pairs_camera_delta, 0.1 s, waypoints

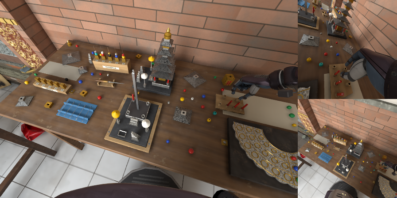R 354 -17 530, -14 63 76, -56 -69 47, 11, tips 13 23 105, 13 56 106, 5 36 62, -8 34 55, -18 33 50. Base. Head 7 56. Camera 1322, 0 -56 -83

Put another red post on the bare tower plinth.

position x=-3 y=+13 z=+16 rotation rx=+0.0 ry=-0.2 rz=-0.3 grip=+1 thumb thumb_x=+0 thumb_y=+0 thumb_z=+0 index index_x=+0 index_y=+0 index_z=+0 middle middle_x=+0 middle_y=+0 middle_z=+0 ring ring_x=+0 ring_y=+0 ring_z=+0 little little_x=-1 little_y=+0 little_z=-1 | base forward=+0 left=+0 turn_left=+0.0 | head pan=-0.1 tilt=+0.0
